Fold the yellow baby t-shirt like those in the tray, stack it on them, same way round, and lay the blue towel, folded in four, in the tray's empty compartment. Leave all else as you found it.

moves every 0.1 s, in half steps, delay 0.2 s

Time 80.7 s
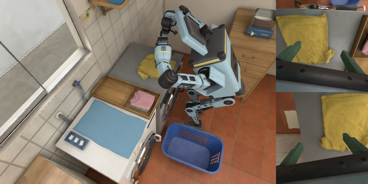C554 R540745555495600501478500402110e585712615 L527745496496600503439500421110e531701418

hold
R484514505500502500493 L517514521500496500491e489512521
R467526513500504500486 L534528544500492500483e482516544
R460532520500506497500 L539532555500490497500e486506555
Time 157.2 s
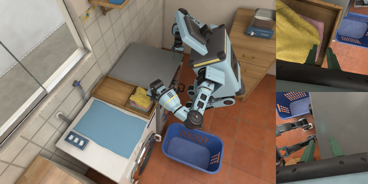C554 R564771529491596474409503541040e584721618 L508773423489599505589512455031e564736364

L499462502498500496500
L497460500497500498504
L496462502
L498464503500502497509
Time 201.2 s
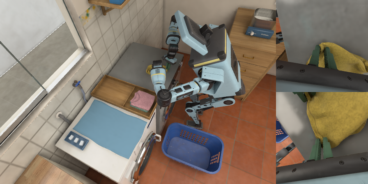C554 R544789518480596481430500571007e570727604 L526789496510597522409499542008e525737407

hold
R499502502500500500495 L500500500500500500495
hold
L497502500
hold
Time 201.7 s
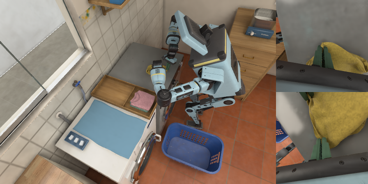C554 R544789518480596480430500571003e571727604 L525789496510597522409499542003e525737407

hold
hold
R498488506500494500500 L500488500501500498500
R496474509499490502500 L500474503
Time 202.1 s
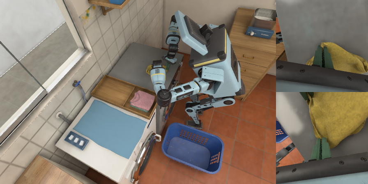C554 R544789518480596480430500571003e571727604 L525789496510597522410499543003e525737407

R496468509498488503500 L500468503503500500500e502480501
R498468509498488503500 L503468502504500498500
R498468509499488502500 L502468501
R496468509499488502500 L500468503501500498500
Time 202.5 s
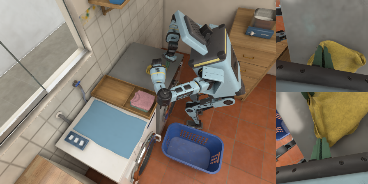C554 R543782520480595478424499565003e573724607 L526782496511596524410499543003e525734407

R493464512498488503500 L498464506504500501500
R490462513498490506500 L497462508506498502500
R489462514498490506500 L496462505505496504500
R490464513499490504500 L495462506505496504500
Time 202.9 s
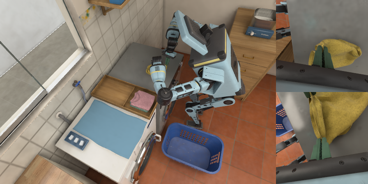C554 R542775523479595475419497558003e576722610 L525775497511596527409498542003e525732406

R489464514499492504500 L497462508505498504500
R489462514498492506500e517484513 L497462508505498504500e501480498
R490462513498490506500 L497462508506496505500e504480498
R492462514498490506500 L497462508508496503500e504484498
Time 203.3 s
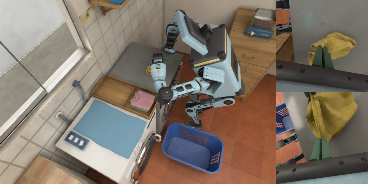C554 R540766526477593472415495553003e580719613 L524766499507595531408494540003e526728407

R490462513498490506500 L495462506506496502500e503486500
R489464514499490504500 L495464506505496504500e503484500
R489464514499492504500 L495462506506498505500
R492466514500492507500 L495466506505498504500
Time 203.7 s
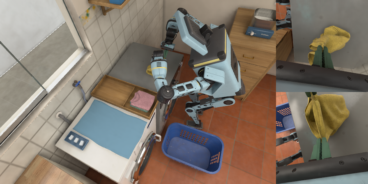C554 R538758529475592469412492546003e583717615 L524758500504594535408490537003e526724406

R494478508 L498478503
R498492503
hold
hold
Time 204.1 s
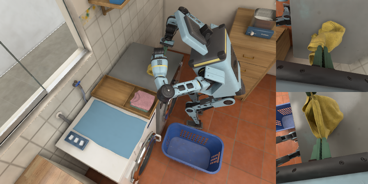C554 R537753531474591468410489543003e584716617 L523753501502593537407488536003e527723407

hold
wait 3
R494478505499498504500 L492478504505498504500
R486456509500498507500 L485456506507496508500
R483448512500500510500 L482446507508496509500
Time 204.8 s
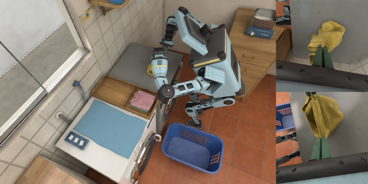C554 R536751531473591468410488543003e585716617 L523752501501592539407486535003e527722407

R483448512500500510500 L482448507508498506500
R483448512500498510500 L484450505508498506500e506476502
R484450511500498510500 L484448505508496509500
R484450511500500510500 L482448507508496509500
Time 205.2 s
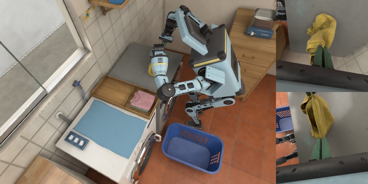C554 R533741534467589468411483542003e586713617 L519742503496590543407480532003e527719407

R481448511499500512500 L482448507507496508500
R481448511499498512500e511480499 L482448507507496508500
R483448512500498510500 L482448507508498509500
R483448512500500510500 L484448505508498509500
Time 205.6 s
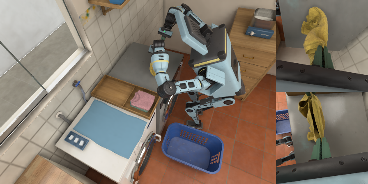C554 R529730536460586467412476542003e588710617 L516730504489587548408473529003e528715408

R483448512500500510500 L484448505508496509500e508476503
R483450512500500510500 L484448505508496506500
R486448512500500510500 L482448507508496506500
R483448512500500510500 L481448505508496509500
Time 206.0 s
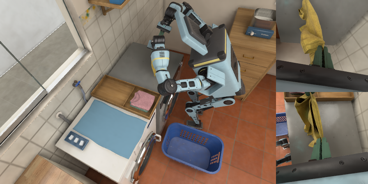C554 R525717539454582466414469541003e589705616 L512717506483583554409466524003e529710410

R483448512499498512500 L482448504508496509500
R483448512499500512500 L484448505507496508500
R485452513500500510500 L484450505507498508500
R491470508 L490468503
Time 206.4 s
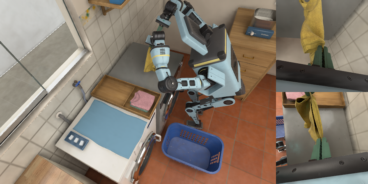C554 R522707541448578465416463541003e590703615 L508708507478579558411460520003e530707412

R498490503 L496490499502498501500
hold
hold
hold
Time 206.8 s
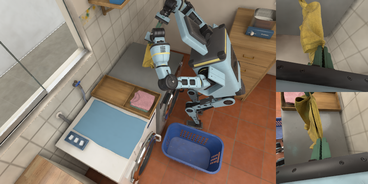C554 R521702543446576465418461541003e590701613 L507702508476577559412457519003e530705414

hold
hold
hold
hold
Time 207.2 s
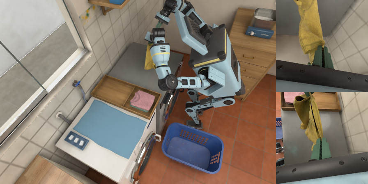C554 R521702543446576465418460541003e590701613 L507702508476577559412457519003e530705414

hold
hold
hold
hold
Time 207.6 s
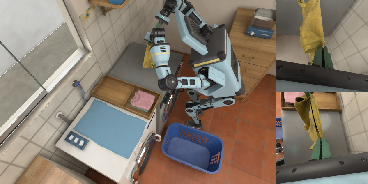C554 R521702543446576465418460541003e590701613 L507702508476577559412457519003e530705414

hold
hold
hold
hold
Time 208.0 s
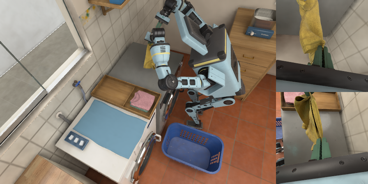C554 R521702543446576465418460541003e590701613 L507702508476577559412457519003e530705414

hold
hold
hold
hold
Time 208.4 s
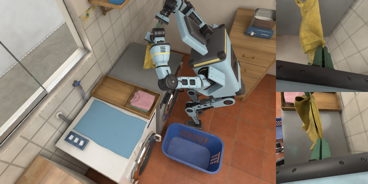C554 R521702543446576465418460541003e590701613 L507702508476577559412457519003e530705414

hold
hold
hold
hold
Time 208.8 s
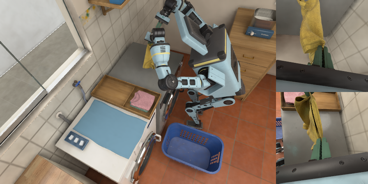C554 R521702543446576465418460541003e590701613 L507702508476577559412457519003e530705414

hold
hold
hold
hold
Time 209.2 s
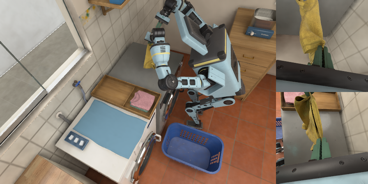C554 R521702543446576465418460541003e590701613 L507702508476577559412457519003e530705414

hold
hold
hold
hold
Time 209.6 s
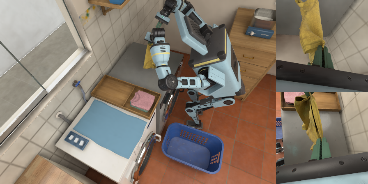C554 R521702543446576465418460541003e590701613 L507702508476577559412457519003e530705414

hold
hold
hold
hold
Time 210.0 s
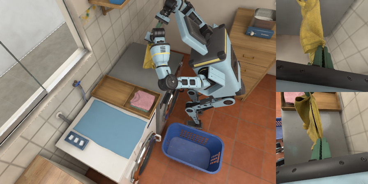C554 R521702543446576465418460541003e590701613 L507702508476577559412457519003e530705414

hold
hold
hold
hold
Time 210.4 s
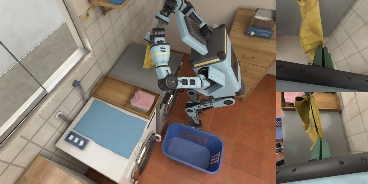C554 R521702543446576465418460541003e590701613 L507702508476577559412457519003e530705414

hold
R516506495499500494500 L514506491498500496500e507496488
R531508489499500492500 L531510483496502492500
R538508486499498489500e509494504 L536510480496504489500
R538510486499498489500e509494504 L537510481496504489500
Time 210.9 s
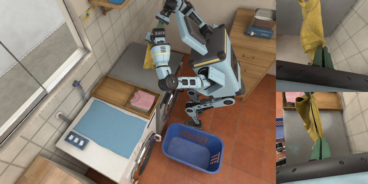C554 R524703541448578464416463541003e590701614 L510703506478578559411460520003e531704412

R537512488499500489500e508496503 L536512482496504489500
R538512486498500486500 L537510481494504488500
R538510486498498486500 L537510481494504488500
R535512487499498489500 L533512483496504489500
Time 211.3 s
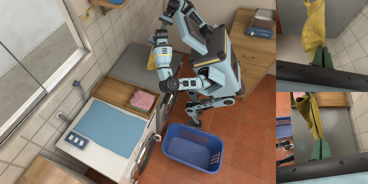C554 R531704538454580462414470541003e592700614 L517705503485581557409467523003e532705410

R522524494500500490500 L519524489494502491500
R504536501503500492500 L502534497494502495500
R494540505503500492500 L493540500494500498500
R494540505503500492500 L490540500494500498500
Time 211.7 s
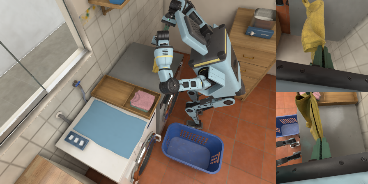C554 R536708536461583461411477540003e592700614 L523708501492583555407474526003e532706408

R495540504505500494500 L493540500492500497500e497508498
R494542505505500494500 L493540500491500498500
R487542507504500495500 L486540502
R481542511504500498500 L478542506494500501500
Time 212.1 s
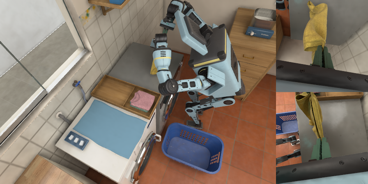C554 R534716536464586463410480539003e590703615 L521717501494586551407476528003e530709408

R479540511506500499500 L475542506
R477540510506500499500 L477540507496498502500
R477540510505500496500 L478540506496498502500
R477542510505502496500e493512500 L476540505494500501500
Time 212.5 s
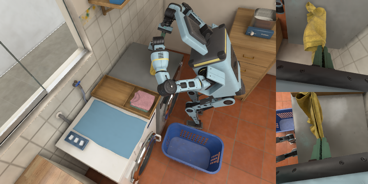C554 R530725538466587466410480538003e588707616 L516725503493587548407477529003e529712409

R477542510504502498500e494512501 L475540506494500501500
R477540510506500499500e493512500 L475540506494498501500
R479540511506500499500 L477540507496498502500
R479540511504502498500 L478542506496500502500
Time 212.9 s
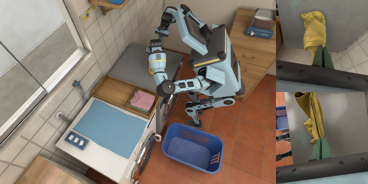C554 R525733540467589468410480538003e586710615 L511733505492589545407477529003e527715411

R477542510504502498500 L476542505493500502500e495510506
R477540510506500499500 L475540506e496506509
R477540510506500499500 L474538508496498502500
R474536511 L472536507
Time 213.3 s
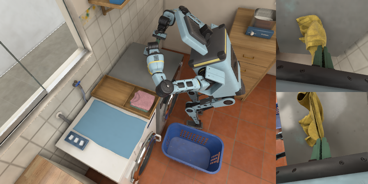C554 R520741542467590471410479538003e584713615 L506742507491590542407477530003e526718413

R473536512503502500500 L472536507
R473536512504502501500 L471536508499500502500
R473534512 L471536508498500503500
R473534512503500500500 L471534508498498503500
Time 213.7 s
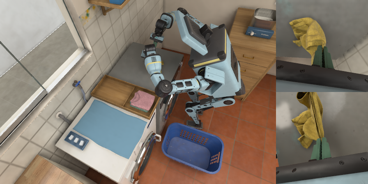C554 R514749544467591474410478538003e582717614 L500749509490591541407476529003e524721415

R474536511504500501500 L471536508
R474536511 L472536507498500503500
R473536512 L472534507
R473536512503502500500 L473536509
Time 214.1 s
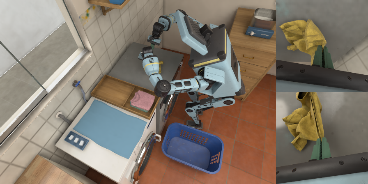C554 R508756546466591476410477537003e580721613 L494756511488591540408475529003e523725418

R473536512504502501500 L471536508499498502500
R472536511e492510494 L472536507498498503500e493508512
R474534511503500502500 L472534507e495508516
R473534512 L471534508498498503500e496508515
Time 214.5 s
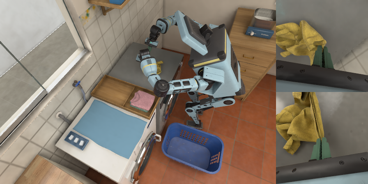C554 R502763548466591477411476538003e577724612 L488763513486591539408474529003e521728421

R470534513505502504500 L468534509498498506500e496510515
R467530513506502505500 L467530510500498507500e496512515
R467528513504502505500 L466530509500498507500
R466528514504502505500 L466528509500498510500
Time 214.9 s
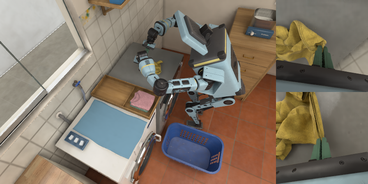C554 R495770551463591480412472537003e575727610 L481771516483591538409471528003e520731425

R466528514504502508500 L467526510500498510500
R466528514504502508500 L466528509500498507500
R467528513505502506500 L466528509500498507500
R466528514505502506500 L464528510500498510500
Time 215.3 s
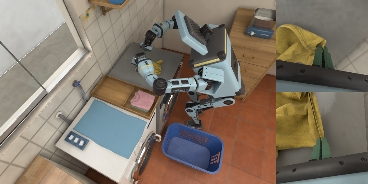C554 R488775553459589482413468538003e573730608 L474775518477590538410466527003e520733428

R466528514504502505500 L464528510500498510500
R466528514502502507500 L466528512500498510500
R466528514504502508500 L466528509500498510500
R469526514505502506500 L468526509498498509500
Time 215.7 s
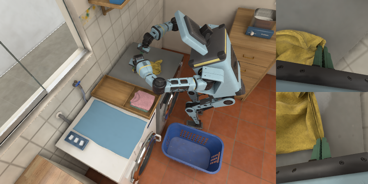C554 R480781556454588485415462538003e570734605 L466782521471588538412459526003e519737433

R481518508 L481516505
R495508504502500501500 L493508500
hold
hold
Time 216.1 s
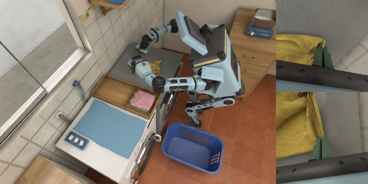C554 R475785558452587487417459537003e569736603 L462785523467587538414456526003e519739436

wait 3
R500502503
R495506506 L496506499
R494510508500500500510 L490512500500500500510
R495508506500500500507 L493510500500500500507
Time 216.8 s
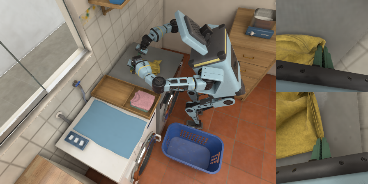C554 R475785558452587487417459537003e569736603 L462785523467587538414456526003e519739436

R498504503 L497504500
R498502499
hold
hold
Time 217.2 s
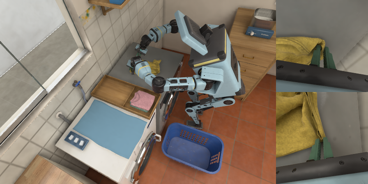C554 R474786559452587487417459537010e569737603 L460786523467587538414456526010e519740437

hold
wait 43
R500500500500500500511 L500500500500500500510
L498500499
L497500500
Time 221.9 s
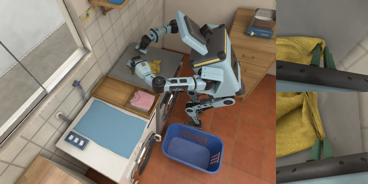C554 R474786559452587487417459537010e569737602 L460786523467587538414456526010e519740437

R497500500
hold
R500500500
hold
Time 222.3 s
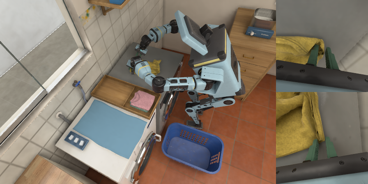C554 R474786559452587487417459537021e568737602 L460786523467587538414456526020e519740437

hold
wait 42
R500500500500500500510 L500502500500500500510
hold
R497500500 L498502499
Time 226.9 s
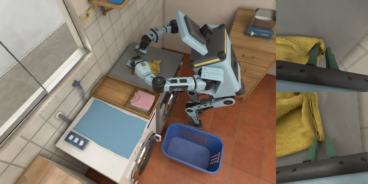C554 R474786559452587487417459537029e568737602 L460786523467587538414456526028e519740437

L497504500
R500496500 L500500500
R504474505 L499476494e500482497
R504448511500500500505 L499450489500500500505e501472488
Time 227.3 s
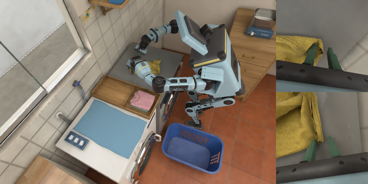C554 R474786559452587487417459537031e568737602 L460786523467587538414456526030e519740438

R507434513 L500434487e503468487
R510438510 L503438487500498500500e503466490
R518456506505490496500 L511454486499488494500e502468494
R527480501512480491500 L524478485496478489500e502480497
